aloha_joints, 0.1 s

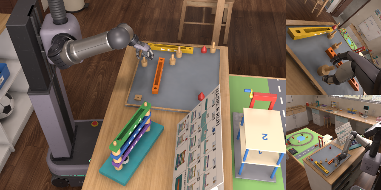R joints 116 14 62 120 -114 -74 117, 422 58 878, 0 0 -100, 99 -10 0, 43, tips 12 11 105, 20 67 106, 5 67 106, -9 34 56. Torso joints 711. Base. Camera 436 -1287 1961, -2 70 -71, 100 -1 -3
[2.025, 0.247, 1.088, 2.100, -1.988, -1.288, 2.048, 0.54, 0.012, 0.011, 0.105, 0.020, 0.067, 0.106, 0.005, 0.067, 0.106, -0.009, 0.034, 0.056, 0.711, 0.000, 0.000, 0.000]

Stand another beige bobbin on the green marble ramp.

[1.970, 0.227, 1.056, 2.090, -2.055, -1.284, 2.088, 0.54, 0.013, 0.010, 0.104, 0.020, 0.067, 0.106, 0.005, 0.067, 0.106, -0.009, 0.034, 0.056, 0.711, 0.000, 0.000, 0.000]
